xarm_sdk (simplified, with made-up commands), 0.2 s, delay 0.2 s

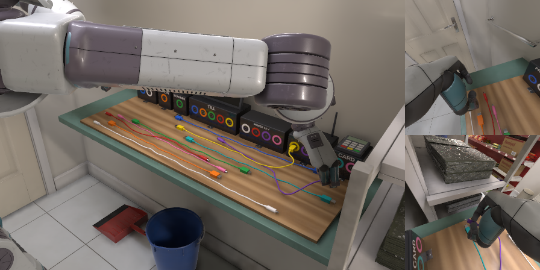R 647 -581 83, 24 -20 -95, -72 -69 -4, 0, tips 24 46 132, 27 70 135, 8 57 78. L 559 331 149, 28 4 -96, 9 -100 -2, 11, tips 24 -36 133, 26 -81 135, 8 -54 93. Base. Camera -224 -839 730, 66 55 -51, 64 -77 0
right.set_servo_cartesian([647.1, -580.5, 83.1, -177.5, -18.2, -47.0])
right.set_gripper_position(0)
right.move_thumb(24.4, 45.8, 132.3)
right.move_index(27.1, 69.7, 134.9)
right.move_middle(8.4, 56.5, 77.9)
left.set_servo_cartesian([559.0, 331.1, 148.8, -179.0, -16.3, 4.9])
left.set_gripper_position(81)
left.move_thumb(24.1, -35.9, 133.3)
left.move_index(26.4, -80.6, 135.2)
left.move_middle(8.4, -54.5, 92.7)
base.move(0.0, 0.0, 0.0)

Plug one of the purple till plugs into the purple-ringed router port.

right.set_servo_cartesian([656.6, -517.9, 82.3, -173.0, -15.1, -31.4])
right.move_thumb(27.9, 57.8, 126.3)
right.move_index(29.2, 59.7, 128.9)
right.move_middle(8.4, 56.5, 77.8)
left.set_servo_cartesian([558.3, 330.4, 149.1, -179.1, -16.3, 4.9])
left.set_gripper_position(79)
left.move_thumb(24.3, -36.4, 132.5)
left.move_index(26.4, -80.7, 135.3)
left.move_middle(8.4, -54.5, 92.8)
base.move(-0.1, -0.1, 0.0)
